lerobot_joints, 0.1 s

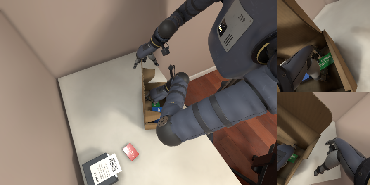R joints 19 33 -51 134 11 -99 57, 375 -111 168, -11 -1 -99, 99 4 -11, 72, tips 15 -12 123, 15 105 124, 6 43 74, -10 40 66, -22 39 59. L joints 49 12 -119 105 7 -93 124, 320 2 4, 2 0 -100, -99 -13 -2, 33, tips 15 -14 111, 15 -79 112, 6 -44 67, -10 -41 58, -22 -41 52. Torso joints 875. Base. Camera 411 422 776, 0 -52 -85, -100 1 0
{"right_j1.pos": 18.8, "right_j2.pos": 33.1, "right_j3.pos": -50.7, "right_j4.pos": 134.2, "right_j5.pos": 11.0, "right_j6.pos": -99.4, "right_j7.pos": 57.3, "right_grip.pos": 75, "right_thumb_x.pos": 14.9, "right_thumb_y.pos": -12.3, "right_thumb_z.pos": 123.0, "right_index_x.pos": 14.8, "right_index_y.pos": 105.3, "right_index_z.pos": 123.6, "right_middle_x.pos": 6.1, "right_middle_y.pos": 43.2, "right_middle_z.pos": 73.8, "right_ring_x.pos": -10.0, "right_ring_y.pos": 40.2, "right_ring_z.pos": 66.2, "right_little_x.pos": -21.7, "right_little_y.pos": 39.3, "right_little_z.pos": 59.4, "left_j1.pos": 49.2, "left_j2.pos": 12.1, "left_j3.pos": -118.6, "left_j4.pos": 105.2, "left_j5.pos": 6.6, "left_j6.pos": -93.2, "left_j7.pos": 124.1, "left_grip.pos": 34, "left_thumb_x.pos": 14.5, "left_thumb_y.pos": -14.1, "left_thumb_z.pos": 110.5, "left_index_x.pos": 15.5, "left_index_y.pos": -79.5, "left_index_z.pos": 112.1, "left_middle_x.pos": 6.2, "left_middle_y.pos": -44.4, "left_middle_z.pos": 66.8, "left_ring_x.pos": -9.8, "left_ring_y.pos": -40.9, "left_ring_z.pos": 58.4, "left_little_x.pos": -21.9, "left_little_y.pos": -40.7, "left_little_z.pos": 52.3, "t1.pos": 874.6, "forward.pos": 0.0, "left.pos": 0.0, "turn_left.pos": 0.0}

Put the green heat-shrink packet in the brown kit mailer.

{"right_j1.pos": 18.9, "right_j2.pos": 33.1, "right_j3.pos": -50.6, "right_j4.pos": 134.1, "right_j5.pos": 11.2, "right_j6.pos": -99.4, "right_j7.pos": 57.2, "right_grip.pos": 75, "right_thumb_x.pos": 15.2, "right_thumb_y.pos": -11.7, "right_thumb_z.pos": 123.3, "right_index_x.pos": 14.8, "right_index_y.pos": 104.8, "right_index_z.pos": 123.8, "right_middle_x.pos": 6.1, "right_middle_y.pos": 43.2, "right_middle_z.pos": 73.8, "right_ring_x.pos": -10.1, "right_ring_y.pos": 40.2, "right_ring_z.pos": 65.4, "right_little_x.pos": -21.2, "right_little_y.pos": 39.1, "right_little_z.pos": 58.8, "left_j1.pos": 49.1, "left_j2.pos": 12.1, "left_j3.pos": -118.6, "left_j4.pos": 104.7, "left_j5.pos": 6.7, "left_j6.pos": -92.7, "left_j7.pos": 124.0, "left_grip.pos": 41, "left_thumb_x.pos": 13.5, "left_thumb_y.pos": -10.1, "left_thumb_z.pos": 114.5, "left_index_x.pos": 14.5, "left_index_y.pos": -84.5, "left_index_z.pos": 116.1, "left_middle_x.pos": 6.2, "left_middle_y.pos": -44.4, "left_middle_z.pos": 72.8, "left_ring_x.pos": -9.9, "left_ring_y.pos": -40.9, "left_ring_z.pos": 62.0, "left_little_x.pos": -20.9, "left_little_y.pos": -39.7, "left_little_z.pos": 58.3, "t1.pos": 874.2, "forward.pos": -0.1, "left.pos": 0.0, "turn_left.pos": 0.0}
